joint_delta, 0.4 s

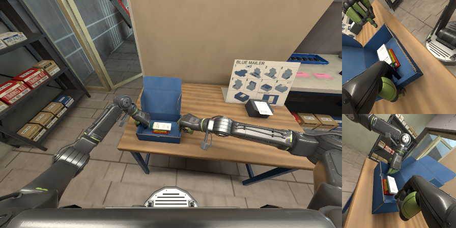R joints 58 52 -86 118 40 -25 26, 426 -52 105, 20 30 -93, 51 78 36, 0, tips 21 44 80, 18 47 124, 6 43 75, -10 40 66, -23 39 59. L joints 38 28 -36 85 61 -89 -64, 487 174 35, 9 24 -97, 6 97 25, 14, tips 15 -26 125, 16 -66 125, 7 -44 73, -10 -41 65, -22 -40 58. Torso joints 460. Base. Head 0 50. Camera 101 -1 624, 64 0 -77, 0 -100 0

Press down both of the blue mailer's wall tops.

R500500499498501502499500t500500499i500501500m500500500r500500500l500500500 L480543567578571511490504t500502500i499496500m500500500r500500502l500500501
